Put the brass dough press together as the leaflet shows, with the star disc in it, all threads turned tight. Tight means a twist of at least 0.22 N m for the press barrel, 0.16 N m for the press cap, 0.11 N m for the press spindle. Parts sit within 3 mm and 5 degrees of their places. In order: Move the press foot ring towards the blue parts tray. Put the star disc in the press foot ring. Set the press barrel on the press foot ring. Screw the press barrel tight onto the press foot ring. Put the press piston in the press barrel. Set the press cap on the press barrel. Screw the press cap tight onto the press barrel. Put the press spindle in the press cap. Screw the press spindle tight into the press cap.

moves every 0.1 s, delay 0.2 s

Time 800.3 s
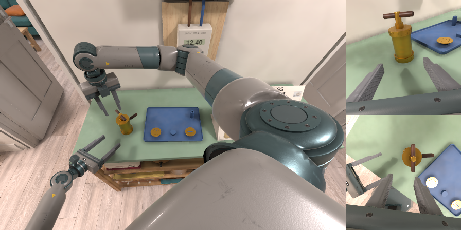C552 R431634359500600500583500555050e514580376 L418679347542531585590500456094e396641206 E456552

R500499498
hold
hold
hold
hold
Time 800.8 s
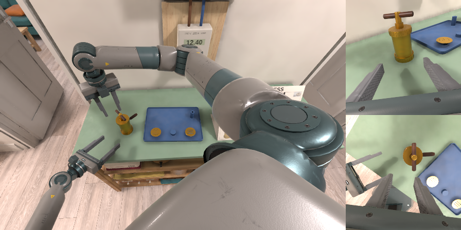C552 R431634358500600500583500555050e514580375 L418679347542531585590500456094e395641206 E456552

hold
hold
hold
hold
hold
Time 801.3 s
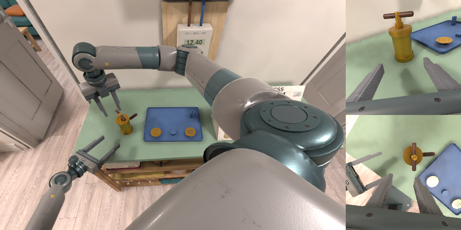C552 R431634358500600500583500555050e513580375 L418679347542531585590500456094e395641206 E456552

done
